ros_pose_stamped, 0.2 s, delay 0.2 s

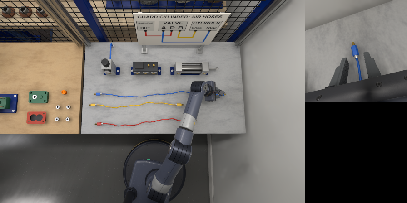R 692 -214 58, 16 -67 -73, -97 -24 0, 34. Base. Camera 412 117 1125, 13 3 -99, 24 -97 0
pose: {position: {x: 0.6924, y: -0.2145, z: 0.0584}, orientation: {x: 0.730, y: -0.574, z: 0.292, w: 0.228}}
gripper: {position: 0.0343}
base: {forward: 0.0000, left: 0.0000, turn_left: 0.000}

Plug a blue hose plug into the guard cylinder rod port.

pose: {position: {x: 0.7037, y: -0.2425, z: 0.0290}, orientation: {x: 0.730, y: -0.575, z: 0.294, w: 0.225}}
base: {forward: 0.0001, left: -0.0001, turn_left: 0.000}
